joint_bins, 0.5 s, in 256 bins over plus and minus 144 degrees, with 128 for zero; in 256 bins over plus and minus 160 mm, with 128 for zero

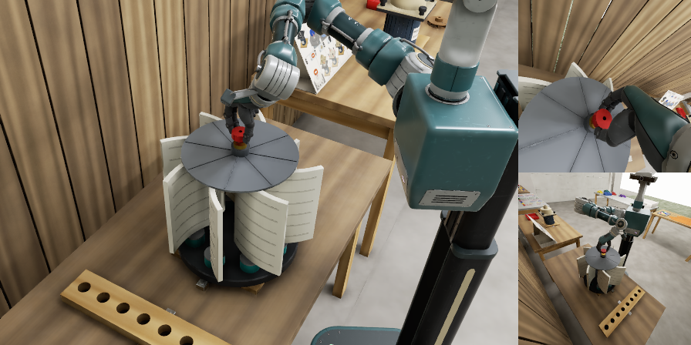R joints 111 40 -102 127 79 -111 137, 443 -138 1074, 0 0 -100, 56 -83 0, 31, tips 14 22 124, 24 68 125, 7 69 125, -10 43 56, -22 41 51. Torso joints 712. Base. Camera 416 863 1801, -2 -76 -64, -100 -1 4

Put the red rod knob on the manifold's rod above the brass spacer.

132 141 125 137 117 149 92 110 127 116 129 128 137 129 128 137 129 128 128 129 128 128 128 128 128 128 128
